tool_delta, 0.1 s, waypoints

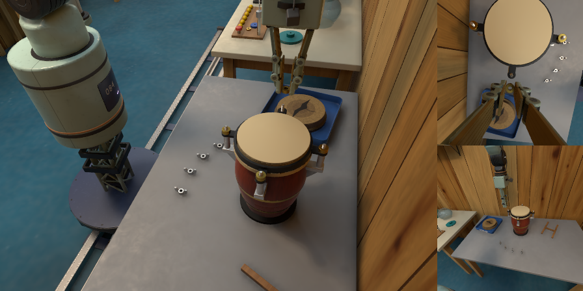R 139 474 666, 1 100 0, -94 1 33, 19. Base. Camera 1470, -5 72 70, 100 7 0

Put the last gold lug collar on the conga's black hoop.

R511501505499500501492 B500500500
